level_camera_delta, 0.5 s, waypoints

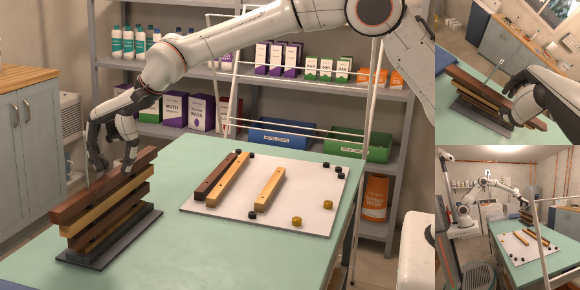R -227 469 1134, -2 100 1, -93 -2 37, 40, tips 21 36 177, 34 97 178, 9 97 178, -14 58 85, -32 58 77. Base. Camera 664, 1 34 94, 100 -2 0

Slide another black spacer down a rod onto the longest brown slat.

R559470477500500499501t500499500i500500500m500500500r500500506l501498507 B500500500
